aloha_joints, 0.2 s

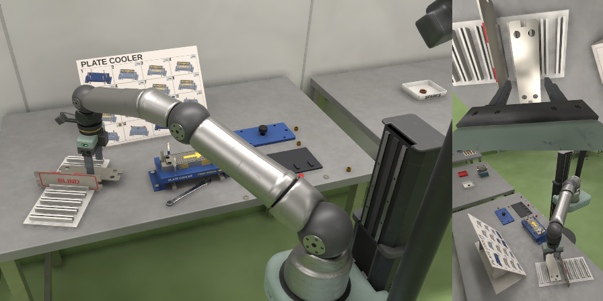R joints 53 63 0 41 2 74 -30, 486 -571 62, 5 -2 -100, -39 -92 0, 70. Torso joints 462. Camera 461 558 856, -27 -77 -57, -95 32 2
[0.918, 1.097, 0.002, 0.711, 0.032, 1.286, -0.523, 0.64, 0.462]

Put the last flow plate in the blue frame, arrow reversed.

[0.923, 1.085, 0.002, 0.762, 0.032, 1.247, -0.528, 0.64, 0.462]
